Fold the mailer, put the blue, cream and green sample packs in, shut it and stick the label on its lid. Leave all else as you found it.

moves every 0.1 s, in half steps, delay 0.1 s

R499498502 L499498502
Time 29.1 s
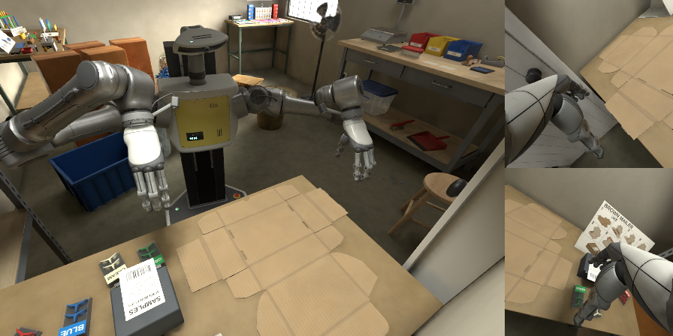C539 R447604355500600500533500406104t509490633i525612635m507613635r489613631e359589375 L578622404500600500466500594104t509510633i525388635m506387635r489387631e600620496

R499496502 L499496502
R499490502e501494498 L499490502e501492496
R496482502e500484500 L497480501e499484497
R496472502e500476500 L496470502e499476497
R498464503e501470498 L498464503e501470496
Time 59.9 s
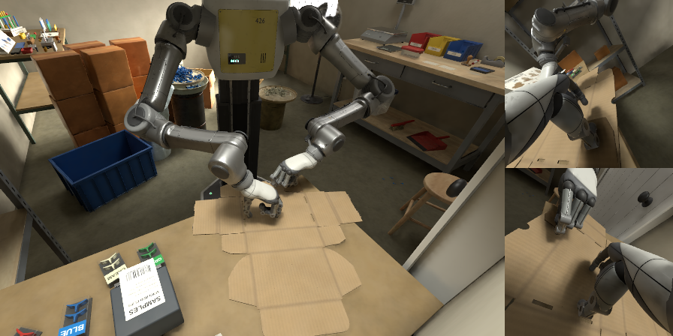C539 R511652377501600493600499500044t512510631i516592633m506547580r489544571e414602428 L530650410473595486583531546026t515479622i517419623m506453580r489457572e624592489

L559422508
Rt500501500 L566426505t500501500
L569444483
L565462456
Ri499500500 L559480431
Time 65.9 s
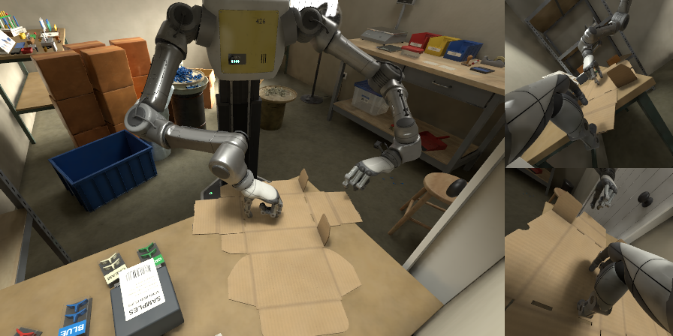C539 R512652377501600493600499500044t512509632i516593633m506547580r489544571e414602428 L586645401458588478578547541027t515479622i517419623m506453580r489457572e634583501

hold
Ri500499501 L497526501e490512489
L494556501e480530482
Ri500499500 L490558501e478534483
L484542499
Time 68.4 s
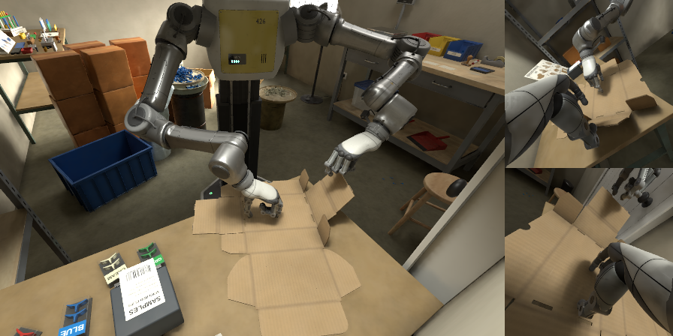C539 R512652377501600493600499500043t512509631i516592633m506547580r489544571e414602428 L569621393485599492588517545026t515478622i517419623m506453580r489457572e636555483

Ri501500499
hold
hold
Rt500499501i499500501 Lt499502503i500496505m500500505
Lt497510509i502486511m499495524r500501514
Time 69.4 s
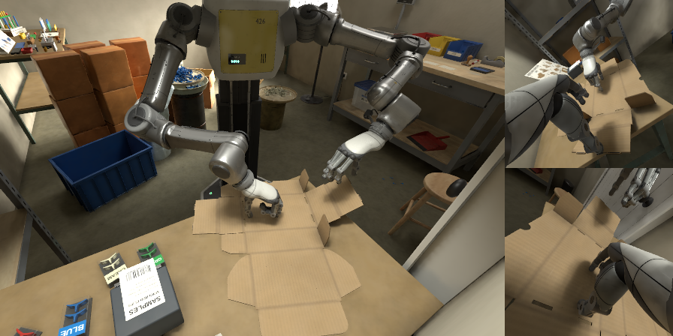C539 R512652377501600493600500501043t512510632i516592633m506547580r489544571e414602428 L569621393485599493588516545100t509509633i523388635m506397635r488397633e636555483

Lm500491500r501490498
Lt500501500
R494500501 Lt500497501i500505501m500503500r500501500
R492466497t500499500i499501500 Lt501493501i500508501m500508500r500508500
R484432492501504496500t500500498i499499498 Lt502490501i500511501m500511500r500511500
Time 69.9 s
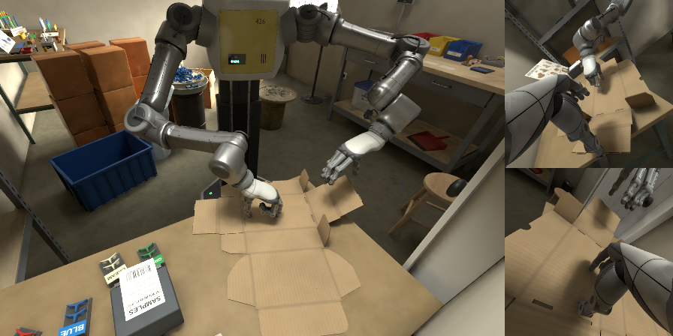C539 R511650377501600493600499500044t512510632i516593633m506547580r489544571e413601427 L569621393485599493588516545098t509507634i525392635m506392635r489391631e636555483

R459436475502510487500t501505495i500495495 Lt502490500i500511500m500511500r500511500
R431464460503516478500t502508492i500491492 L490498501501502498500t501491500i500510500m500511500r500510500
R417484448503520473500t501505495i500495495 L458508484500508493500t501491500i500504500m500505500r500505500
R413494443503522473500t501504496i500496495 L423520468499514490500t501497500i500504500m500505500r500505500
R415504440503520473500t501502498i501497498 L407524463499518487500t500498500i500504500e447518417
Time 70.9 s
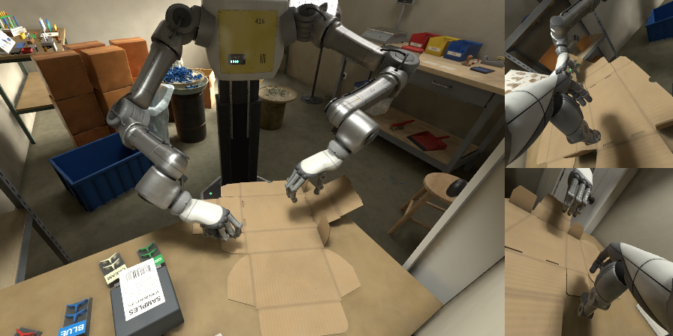C539 R484649350531595493591468475025t515521623i517579623m506547580r489544571e400601433 L538634380499600494597502524066t512491634i525409636m506408635r489407631e614564456

Rt500502499i500497499r500500501 L481582497498504496500i500499500e462544482
Rt499497499i499506501m500500501r500500501 L495582504e471544493
L501566503e478540500
L502546501e483530501
R502498501 L501524503
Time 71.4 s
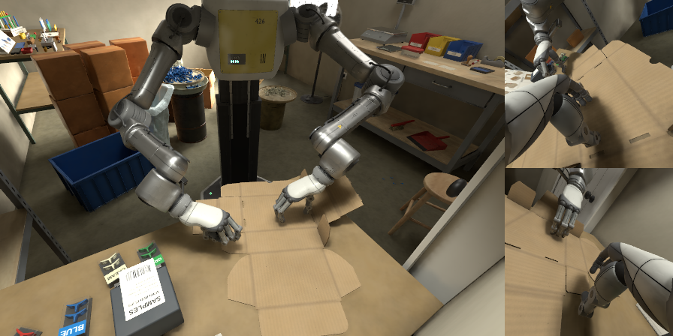C539 R484649351530595492592469475027t515521622i517581623m507547580r489544572e400601433 L535652379500600493598501522066t512490633i526409635m506408635r489407631e607574454

hold
Lt500500501
hold
hold
Li499498500
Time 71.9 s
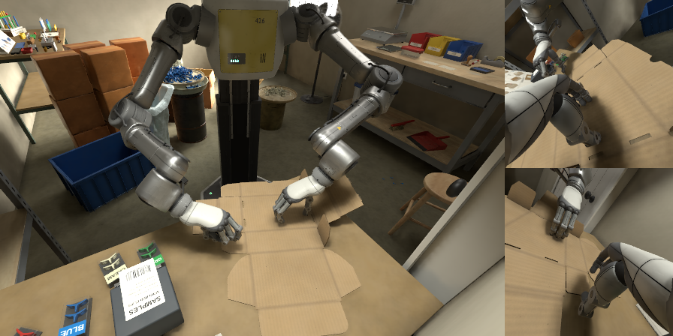C539 R484649351530595492592469475027t515521622i517581623m507547580r489544572e400601433 L535652379500600493598501522066t512490634i525409635m506408635r489407631e607574454

R501500498
Li499497500
hold
hold
R503518499
R506536502
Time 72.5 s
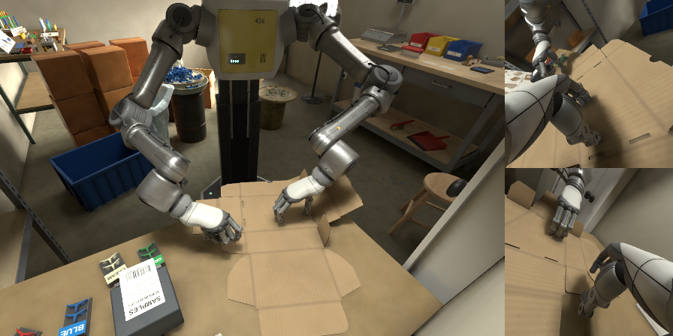C539 R484650350530595492592469475027t515521622i517581623m507547580r489544572e401601432 L535652379501600493598501521066t512490634i525409635m506408635r489407631e607574453

R517526504 Li500497501
R525508502
R519504503 Li500496501
R511502502t500501501
R506490502 Lt500500499
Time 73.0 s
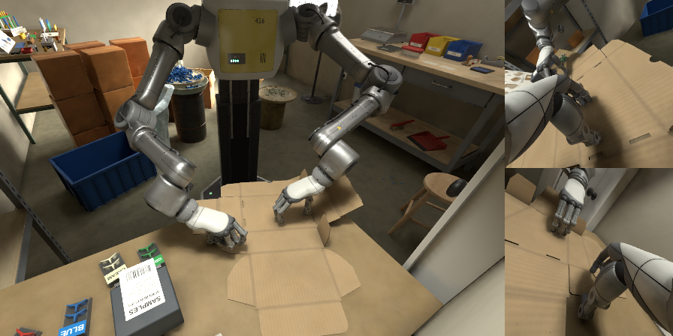C539 R488653350530595492592469476030t514517622i517581623m507547580r489544572e404602432 L535652379500600493598501521065t512490634i525409636m506408635r489407631e607574454

R508474503t501504501
R512460503t501505500 Li499495500
R518452505t501507499
R527454506t501508499 Li499495500
R536458507t502509499 Li499494500
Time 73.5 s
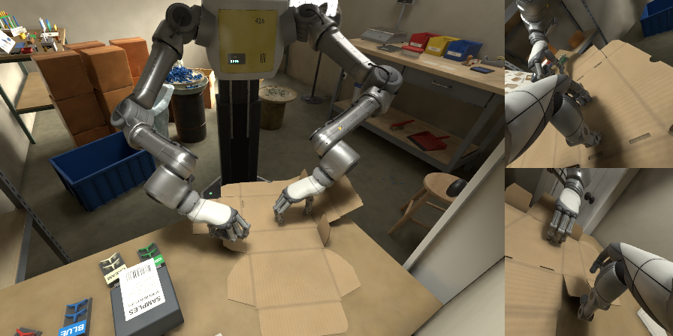C539 R490643351530595492592469476032t514516623i517581623m507547580r489544572e403600431 L535652379499600493598502521066t512491633i525409636m506408635r489407631e607574454

R548466507t502510499 Lt500500501
R557474508t502510499 Li500494500
R564490511t502510500
R567504511 Li500493500
R561522509
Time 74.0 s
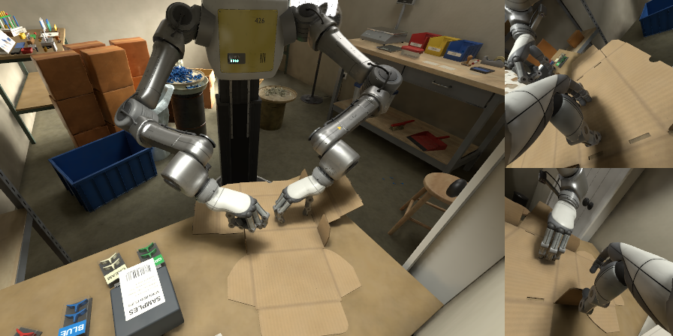C539 R505637353530595492592469475018t516529620i517581623m507547580r489544572e410600427 L535652379500600493598501521065t512490634i525408635m506408635r489407631e607574454

R553536506t499496502
R546542506t499495502
R541544507t499495501
R534550506t499495501
R524544504t499495501 Lt500502500
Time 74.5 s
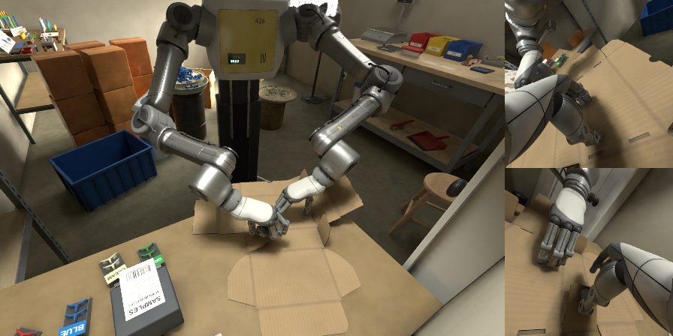C539 R517649354530595492592469476025t515523622i517581623m507547580r489544572e421604428 L535652379500600493598501522065t512489634i525408636m506408635r489407631e607574454

R491496499
R459448497
R439424491t500498500
R430426494t500500499 Lt500503500
R430444519
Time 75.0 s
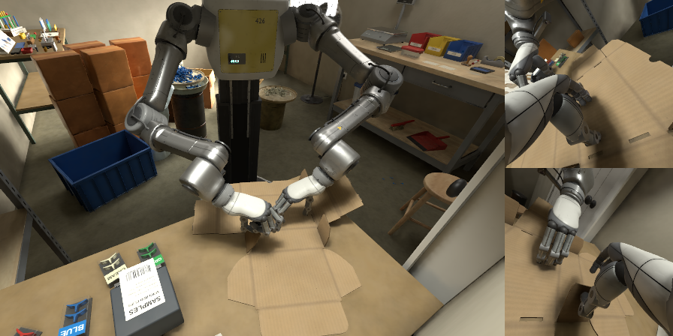C539 R507638353530595491592469475028t515519623i517581623m507547580r489544572e411601428 L535652379500600493598501521065t512490634i525408636m506408635r489407631e607574454

R433462544
R438482569
R445494584
R449502589
R451502590 Lt499503500
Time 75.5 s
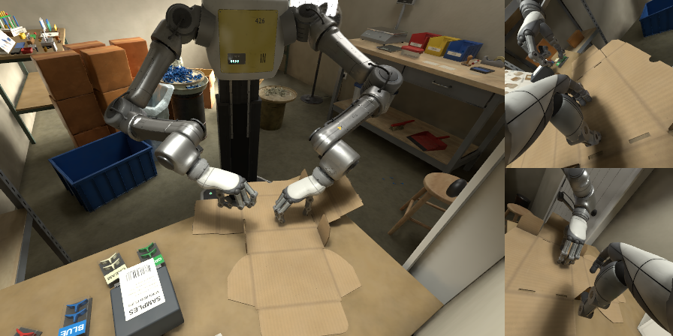C539 R491633372530595491592468475027t515520622i517581623m507547580r489544572e390603441 L535652379500600493598501521065t512490634i525408636m506408635r489407631e607574454

R451502590 Li500493499
R452506591
R457522587
R465542580
R479564568 L505514503i501498500
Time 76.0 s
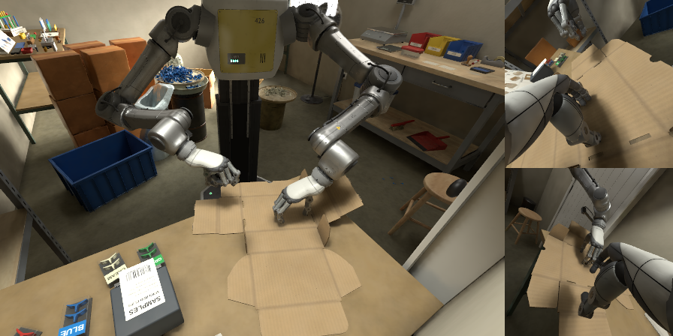C539 R479638395531595491592468475027t515520622i517581623m507547580r489544572e374606461 L535652379501600493598501522068t512491634i525405635m506408635r489407631e607574453

R490574551 Li501498501
R497550527 Li501499501
R501518510 Li501500501
hold
Li500501500
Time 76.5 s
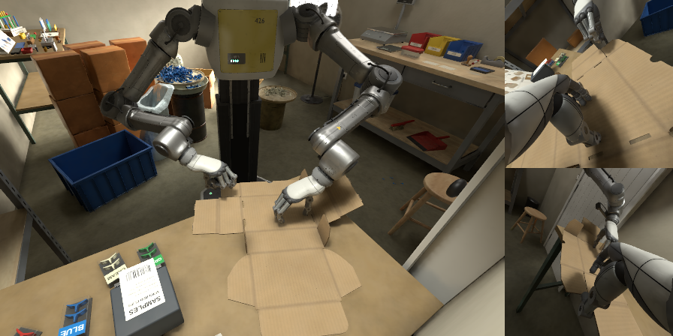C539 R478649402531595492592468475027t515520622i517581623m507547580r489544572e373609468 L535652379500600493598501522068t512491634i525405635m506408635r489407631e607574454

R502502501 Lt500499500
R502522501 Lt500494500i500504500m500502500
R506540502 Lt501488500i500507501m500504500
R517530504 Lt501487500
R526508505 Lt500490500m500501500
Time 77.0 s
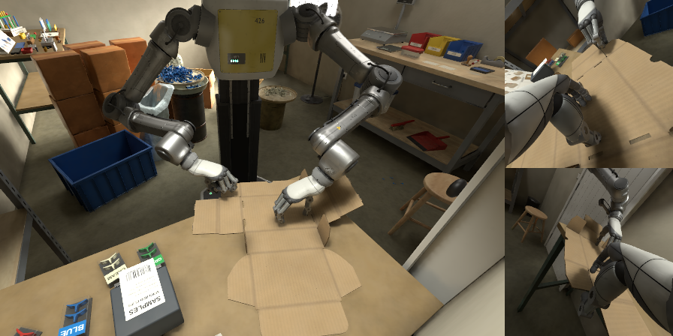C539 R479655403531595492592468475027t515520622i517581623m507547580r489544572e376612469 L535652379501600493598501522064t512488634i525405636m506411635r489407631e607574453

R519500503 Lt500494500i499506500
R506496502t500501500 Lt500497500m500498500
R502486501 Lt500498500i499505500
R504474501t501504500 Lt500499500i500504500
R509464501t501504500 Li500503500m500499500
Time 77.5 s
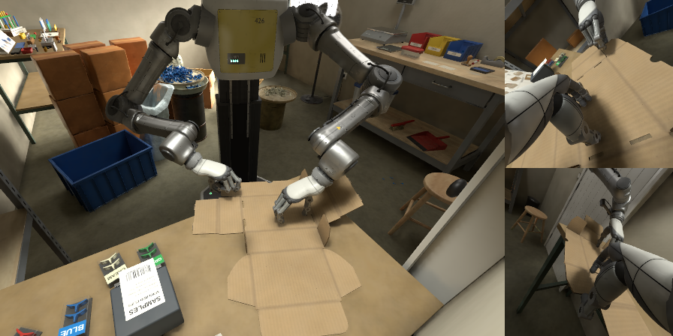C539 R482652403530595492592469475030t514518622i517581623m507547580r489544572e377612468 L535652379501600493598501522065t512489634i525406635m506409635r489407631e607574453

R512458503t501505499 Lt500499500
R518458502
R524460504t501505499
R530464505 Lt499500500i500502500
R537468505
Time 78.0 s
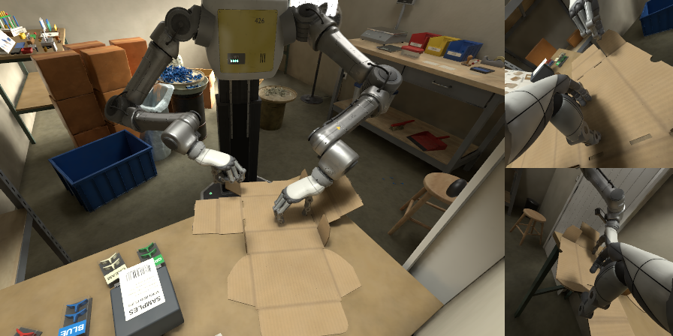C539 R486641404530595492592469475026t515521622i517581623m507547580r489544572e379612464 L535652379501600493598501522065t512489634i525405635m506409635r489407631e607574453

R546474506 Lm500499500
R552480508
R557492508t500501501
R557506508
R551522507t500500501
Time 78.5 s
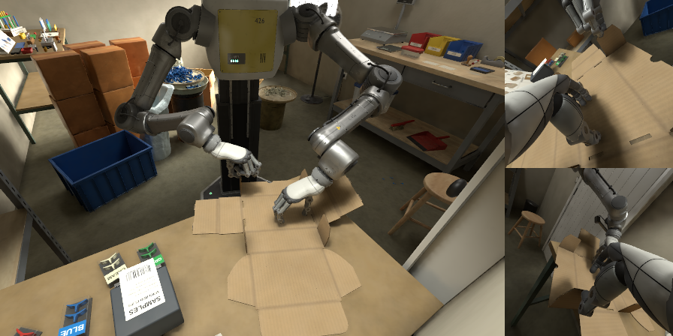C539 R500638405530595492592469475025t515523622i517581623m507547580r489544572e390618460 L535652379501600493598501522066t512489634i525405635m506408635r489407631e607574453

R545536508
R541542507t500499500
R537544505
R531546504e535524516
R519540503t500499500
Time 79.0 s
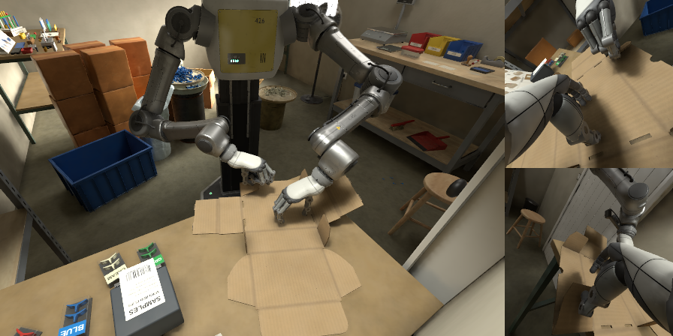C539 R511649407530595492592469476026t515522622i517581623m507547580r489544572e401624462 L535652379501600493598501522066t512489634i525405635m506408635r489407631e607574453

R488490500
R456438495
R433418489t500499500
R422422487t500499500
R411444475499498497500
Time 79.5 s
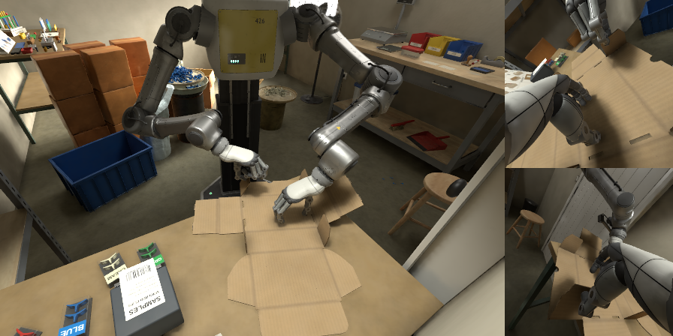C539 R499636405530595492592468475027t515521622i517581623m507547580r489544572e389617460 L535652379501600493598501522066t512488634i525405635m506408635r489407631e607574453

R406466460499496494500e415436492
R403482451500496493500e421434496
R404496446501496491500e429434499
R405516448498496489500e444446509
R409538452496498488500e462468518
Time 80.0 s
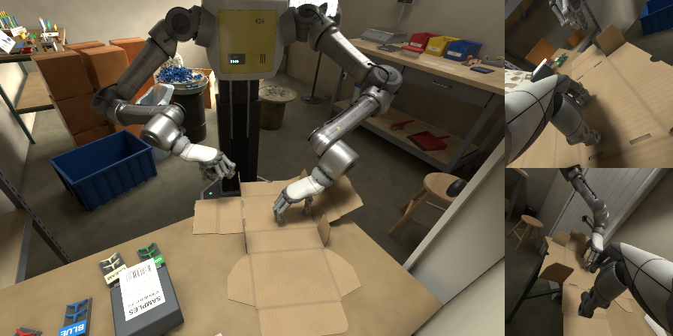C539 R472634392538592491590461479027t515520622i517581623m507547580r489544572e368600461 L535652379501600493598501522066t512489634i525405635m506408635r489407631e607574453

R416558460497500486500e481494521
R429564466499500487500e500516522
R460540481498500492500e507516512
R489512495
R502500501
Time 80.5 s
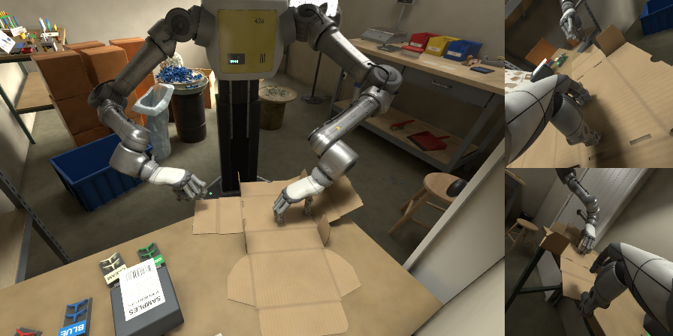C539 R457645385547588489585452480027t515520622i517581623m507547580r489544572e366601466 L535652379501600493598501522066t512489634i525405635m506408635r489407631e607574453

hold
hold
hold
R503528502
R506556502
R512558503
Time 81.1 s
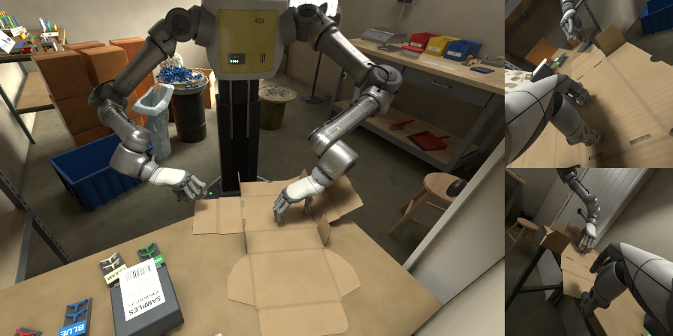C539 R458649385546588489586452480027t515520622i517581623m507547580r489544572e369604466 L535652379501600493598501522066t512489634i525405635m506408635r489407631e607574453

R517544504
R527524506
R537502505
R534482503501500503500
R526466500501500506500
